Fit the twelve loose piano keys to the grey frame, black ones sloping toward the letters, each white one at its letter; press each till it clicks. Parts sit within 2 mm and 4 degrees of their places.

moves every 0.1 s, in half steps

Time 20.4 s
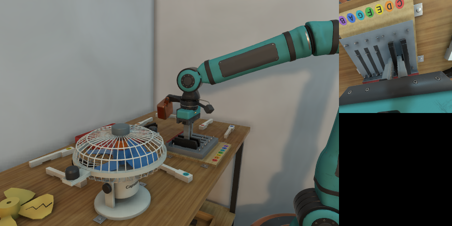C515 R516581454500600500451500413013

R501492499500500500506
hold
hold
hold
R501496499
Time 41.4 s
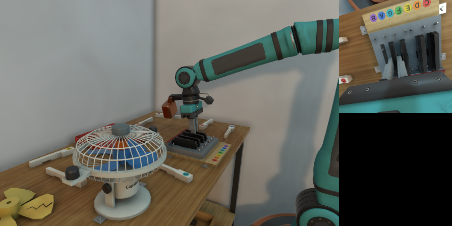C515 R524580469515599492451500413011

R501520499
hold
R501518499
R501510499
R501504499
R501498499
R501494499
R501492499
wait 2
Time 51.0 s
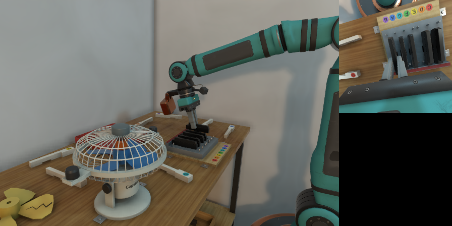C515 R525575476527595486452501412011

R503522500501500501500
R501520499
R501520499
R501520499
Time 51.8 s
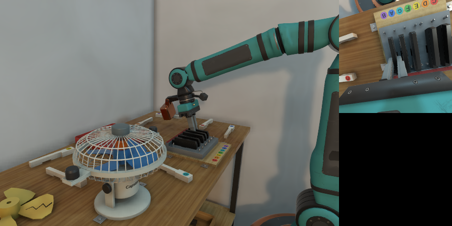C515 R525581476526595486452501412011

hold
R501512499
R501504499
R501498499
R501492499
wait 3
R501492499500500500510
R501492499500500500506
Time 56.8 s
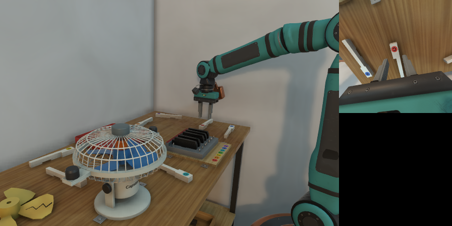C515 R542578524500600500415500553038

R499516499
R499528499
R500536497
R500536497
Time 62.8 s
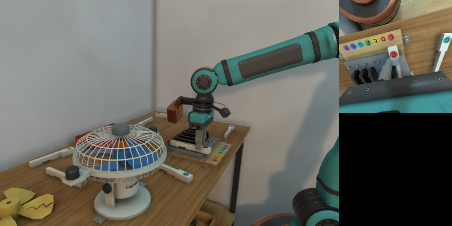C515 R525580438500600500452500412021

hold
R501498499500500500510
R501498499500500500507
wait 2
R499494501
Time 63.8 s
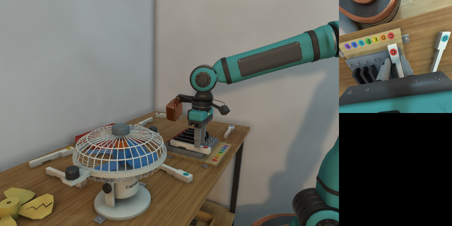C515 R524578438500600500452500412028

hold
R501496499500500500471
hold
hold
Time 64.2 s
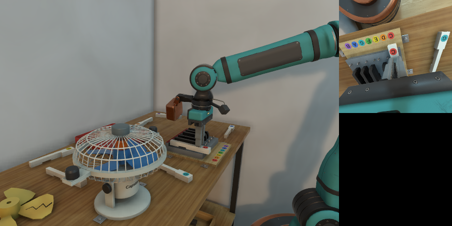C515 R524577438500600500452500412000

hold
R503500500
R503504500
R503508500
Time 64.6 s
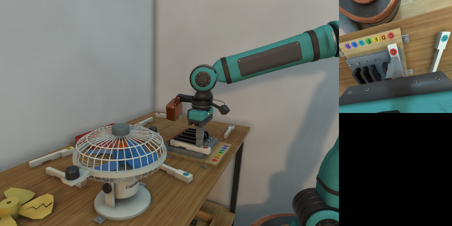C515 R525578438500600500452500412000

R500516500
R500522500
R501526499
R501532499
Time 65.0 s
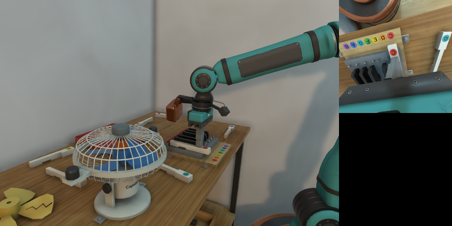C515 R524579438499600500452500412000

R503534500
R503536500
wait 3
R503532500
R503522500
R503508500
R503478500
R501444501500502500500
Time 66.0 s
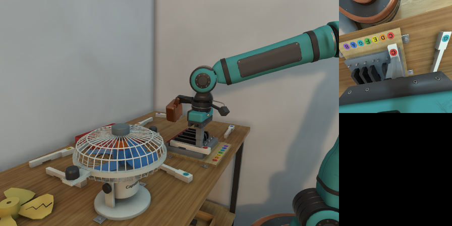C515 R524579438500600500452500412000

R497404508500504500500
R491386517500508500500
R476398536500518500500
R460420556500530500538
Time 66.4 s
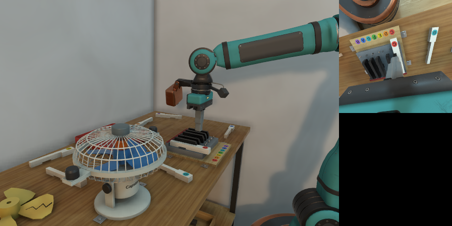C515 R523563441500600500448500415000

R440454583500544500500
R425482605500554500500
R415504620501560499500
R409516628501564499500
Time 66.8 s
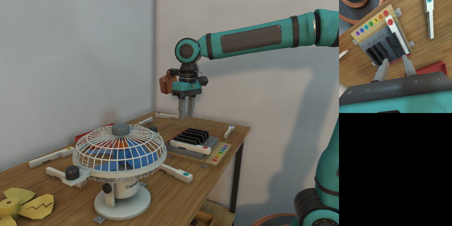C515 R511558456500600499426499433038

R407520632501566499500
R406522634501568501500
R406522634501568501500
R406522634501568501500
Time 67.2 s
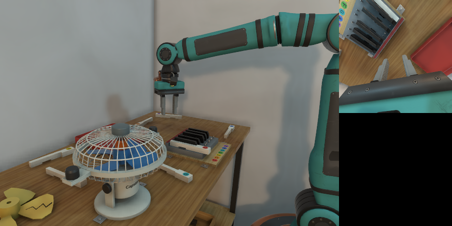C515 R495561478500600499406500466038

R406522634503568500500
R406524634503568500500
R406524631503568500500
R409526628500566500500
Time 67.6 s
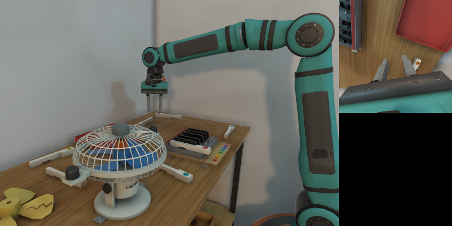C515 R479565501500600500400500504038

R415530620500560500500
R424536606500554500500
R442542581503542500500
R460544556503530500500
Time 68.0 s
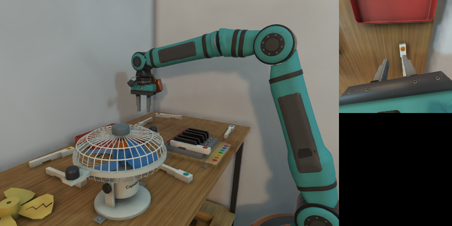C515 R466571519501600499407501536038

R478540532501518501500
R490532515
R497520506
R499510501
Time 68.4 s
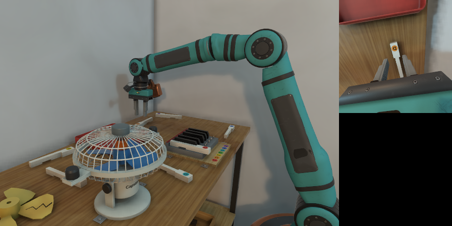C515 R463578524500600499410500544038

hold
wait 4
R502496496
hold
R500496494
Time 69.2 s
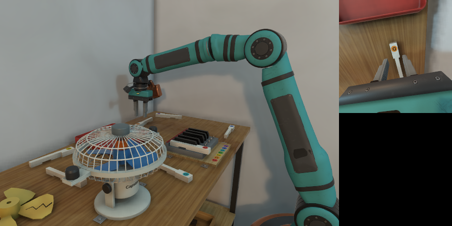C515 R463578524500600500410500544038

hold
hold
hold
R501506499
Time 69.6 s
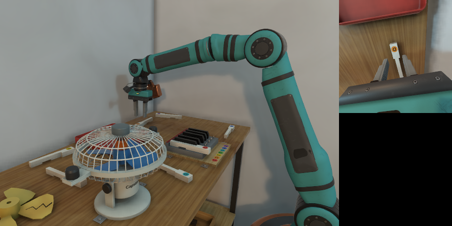C515 R463578523500600500410500544038

R499516499
R499530499
R499536499
R500536497
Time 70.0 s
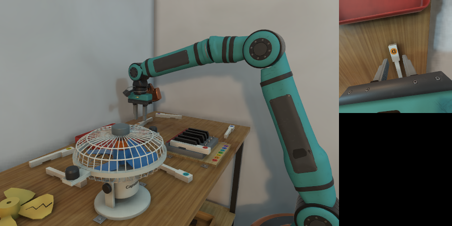C515 R462583524500600500410500544038

R501532499
R501522499
R501514499
hold
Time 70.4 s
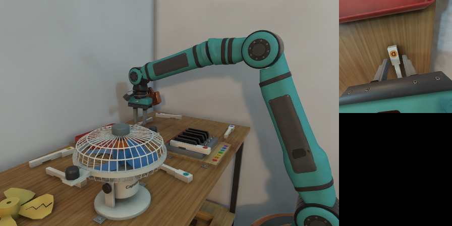C515 R462587524500600500410500544038

hold
hold
R501498499500500500462
hold
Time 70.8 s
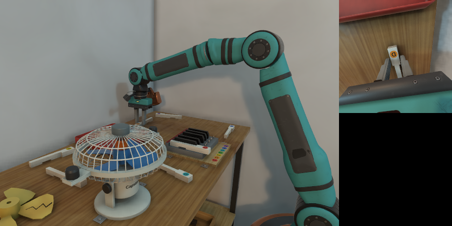C515 R462588524500600500410500544022

hold
hold
R500496497
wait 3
R503494497
R506486492501496499500
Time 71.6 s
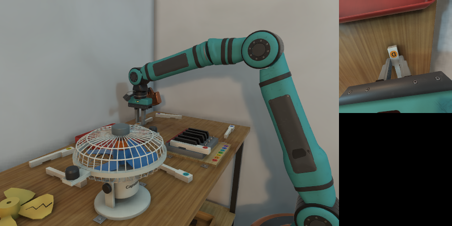C515 R462587523500600499410500543021

R515476484501492499500
R530464464500482500500
R547454442501470501500
R568448415501456501500
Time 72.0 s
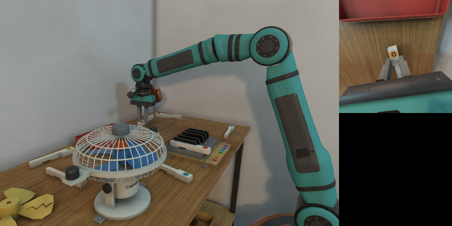C515 R468582517500600500405500532021

R585446394500444500500
R597446378500436500500
R604448371499432499500
R607450368500430500500
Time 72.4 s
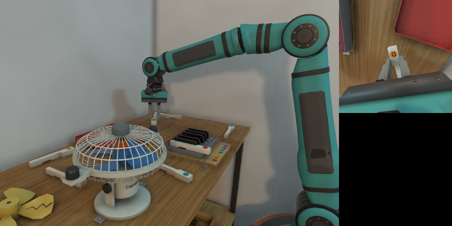C515 R483573497500600500400500496021

R608454367499430499500
R610462366499430499500
R610470366499430499500
R611480364499428499500
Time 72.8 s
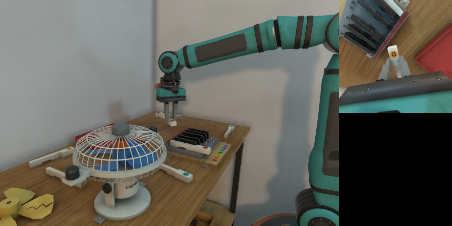C515 R501568475500600501410500456021

R613490366499428501500
R610500368499430501500
R604506374497434500500
R589512390499442499500
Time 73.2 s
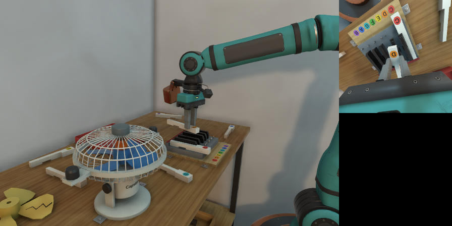C515 R519568453500600501434500424021

R574518409499452499500
R552520438499466499500
R533518462497480500500
R515512481499490501500
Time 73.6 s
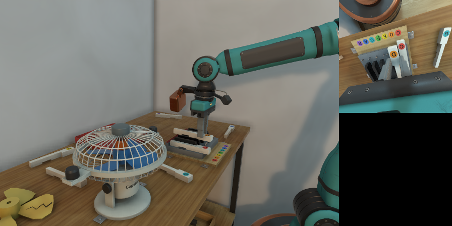C515 R527571443500600500450500413021

R506506492
R503502497
R501500499500500500500
hold
hold
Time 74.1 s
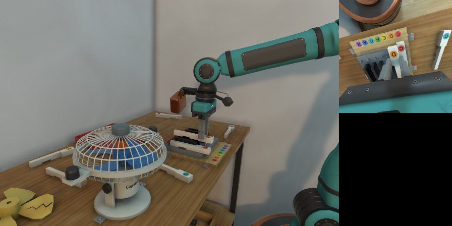C515 R528572442500600500451500413021

hold
R503498500
hold
R503498503
R501498501
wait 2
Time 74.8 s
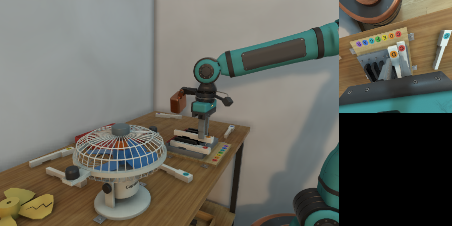C515 R528572443500600500451500413021

R503504500
R503510500
R503518500
R503522500
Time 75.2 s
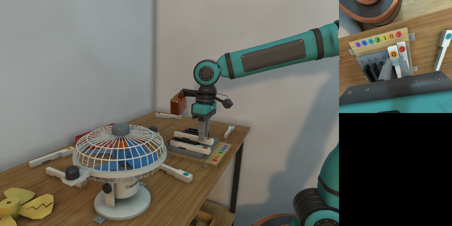C515 R528574443500600500451500413021

R501522499
R501520499
R501516499
R501512499
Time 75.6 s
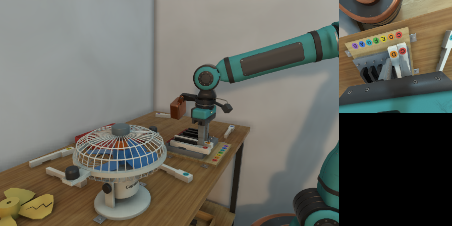C515 R528578443500600500451500413021

hold
hold
hold
hold
R503498500501500499510
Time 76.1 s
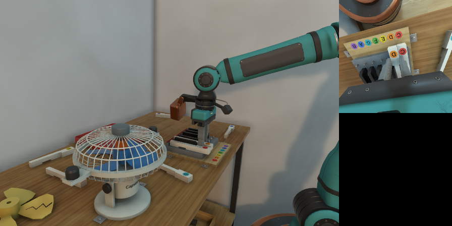C515 R528579443500600500451500413021

R503498500501500499507
hold
R500498500
R499494501
R496484501499498501500
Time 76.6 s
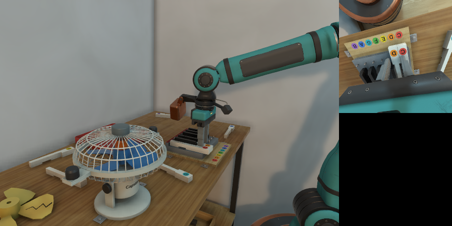C515 R528578443501600501451501413028

R497480503
R499484501
hold
hold
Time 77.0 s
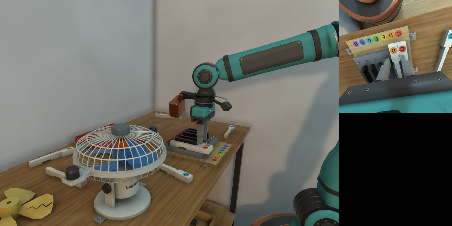C515 R527576443500600500452500412028

R501498499500500500471
hold
hold
hold
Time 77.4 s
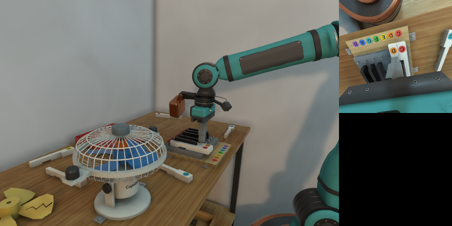C515 R527576443500600500452500412000

R503500500
R503508500
R503516500
R501524499
R501526499
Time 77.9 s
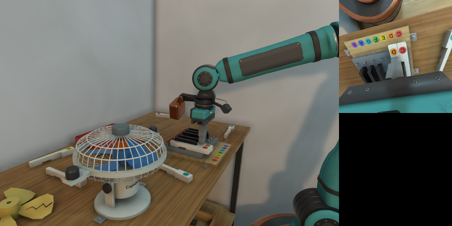C515 R527579443500600500452500412000

R500526500
R501530499
R501534499
R501536499
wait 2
R501534499
R501532499
R501522499
R501506499
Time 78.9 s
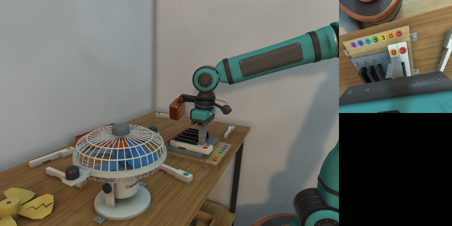C515 R527579443500600500452500412000

R501476499
R499440499
R492402500500498500500
R480384499500492500500
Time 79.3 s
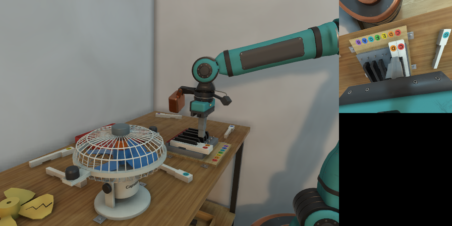C515 R526569443500600500452500412000

R455396498500484500500
R425422496500474500538
R393456496500462500500
R367484495500454500500
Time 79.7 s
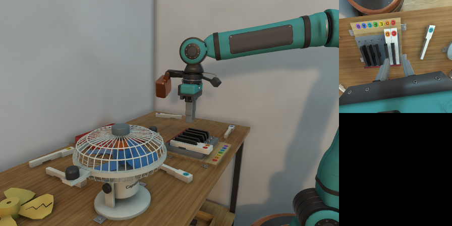C515 R513557443500600500467500406038

R350502494500448500500
R340514492500444500500
R336518494500444500500
R336520494499442501500
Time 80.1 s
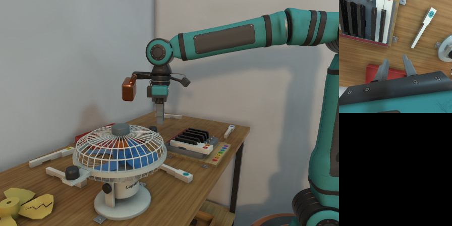C515 R486559442501600500499500400038

R336520494499442501500
R336520494499442501500
R333520494499444501500
R333518494500444503500
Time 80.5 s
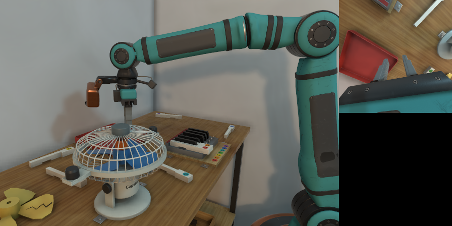C515 R459563441501600500532500405038

R335518495500444503500
R337518495500442503500
R337520495500442500500
R339522494500444500500
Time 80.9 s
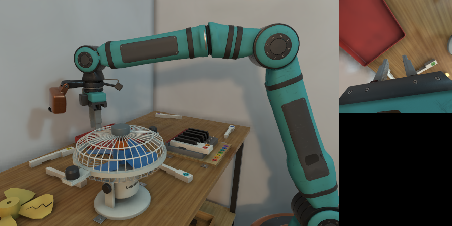C515 R431566440501600500561500421038

R350528494500448500500
R366534496499454501500
R397540497499464501500
R426544500500474503500
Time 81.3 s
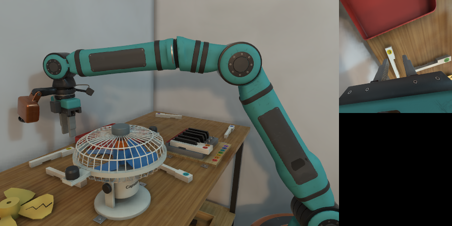C515 R409572439501600500579499439038

R457540501500484503500
R479530501
R493520501
hold
